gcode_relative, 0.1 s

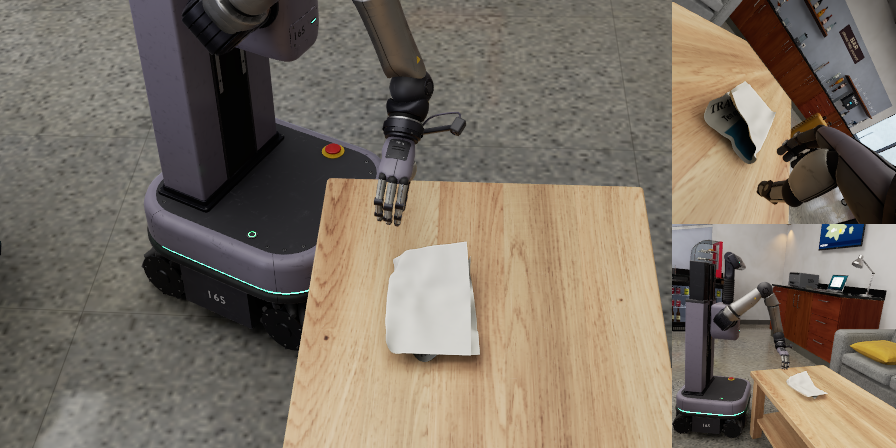R 433 -216 514, 5 -28 -96, 30 -91 28, 39, tips 14 14 105, 17 65 106, 4 66 106, -11 65 102. Camera 1108 -1379 1699, -42 61 -67, 85 53 -5

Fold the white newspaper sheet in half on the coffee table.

G91 G1 X4.6 Y-6.3 Z3.3 A1.6 B1.3 C1.3 S74.8
M100 (thumb) 0.1 -2.4 0.1
M100 (index) 0.0 2.4 0.2
M100 (middle) 0.0 1.7 0.1
M100 (ring) 0.0 3.3 0.1
